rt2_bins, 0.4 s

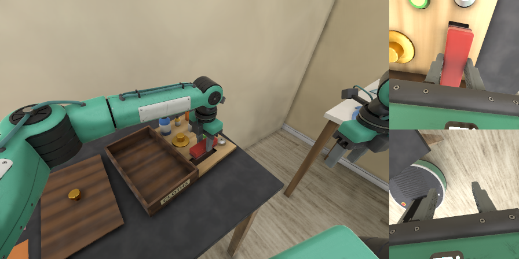R 279 -493 173, 1 1 -100, -12 -99 -1, 60. L 537 -217 81, 0 0 -100, -93 -37 0, 35. Base. Head -20 40. Camera 133 -33 527, 72 -26 -65, -35 -94 0

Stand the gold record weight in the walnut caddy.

0 128 128 128 128 128 128 116 129 128 112 128 128 128 184 128 128 128 128 128
